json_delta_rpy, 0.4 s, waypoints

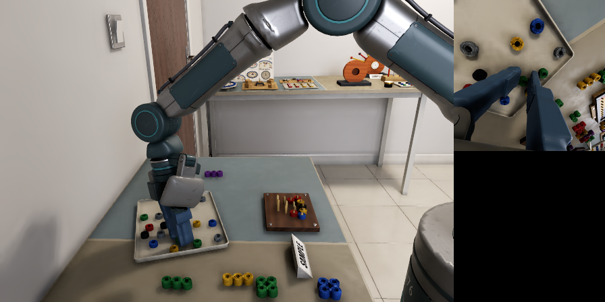R 630 20 16, -19 16 -97, -73 63 25, 17. Base. Camera 426 544 432, 19 -91 -38, -98 -19 -3

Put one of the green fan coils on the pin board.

{"arm": {"position": {"x": -0.2, "y": 0.0, "z": 5.4}, "rotation": {"roll": 0.1, "pitch": -0.2, "yaw": 0.2}, "grip": 0.14}, "base": {"forward": 0.4, "left": 0.1, "turn_left": 0.0}}
